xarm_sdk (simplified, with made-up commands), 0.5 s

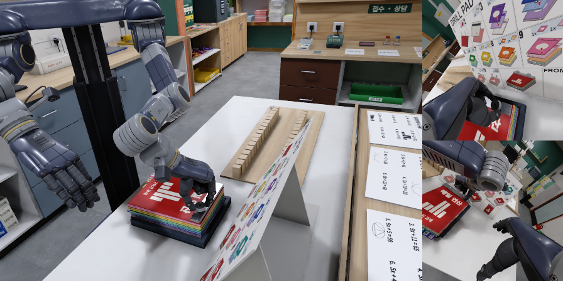R 605 -79 201, 1 0 -100, 73 69 0, 96, tips 15 -12 123, 21 106 124, 4 106 125, -13 107 122, -28 104 102. L 627 180 88, 0 -1 -100, -2 -100 1, 10, tips 14 -28 125, 15 -63 126, 7 -44 69, -10 -40 61, -21 -40 55. Base. Camera 1156 34 562, -83 29 -48, 36 93 -6
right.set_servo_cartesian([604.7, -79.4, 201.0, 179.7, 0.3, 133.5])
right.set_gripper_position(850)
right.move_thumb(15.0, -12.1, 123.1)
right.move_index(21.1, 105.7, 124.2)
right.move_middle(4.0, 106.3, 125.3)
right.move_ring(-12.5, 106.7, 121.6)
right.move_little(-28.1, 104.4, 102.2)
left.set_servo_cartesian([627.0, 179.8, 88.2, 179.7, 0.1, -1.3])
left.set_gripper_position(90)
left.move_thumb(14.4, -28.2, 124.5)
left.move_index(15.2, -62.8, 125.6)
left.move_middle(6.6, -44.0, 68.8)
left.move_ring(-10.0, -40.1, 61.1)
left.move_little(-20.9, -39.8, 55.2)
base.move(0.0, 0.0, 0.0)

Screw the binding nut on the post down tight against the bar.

right.set_servo_cartesian([604.6, -78.6, 201.0, 179.8, 0.4, 133.5])
right.move_thumb(14.9, -12.0, 123.1)
left.set_servo_cartesian([627.6, 181.5, 88.3, 179.9, 0.0, -58.1])
left.set_gripper_position(0)
left.move_thumb(17.4, -47.4, 118.4)
left.move_index(18.7, -44.3, 119.0)
left.move_middle(6.7, -44.0, 63.9)
left.move_ring(-9.9, -41.1, 57.2)
left.move_little(-21.3, -41.0, 51.8)
base.move(-0.1, 0.1, 0.0)
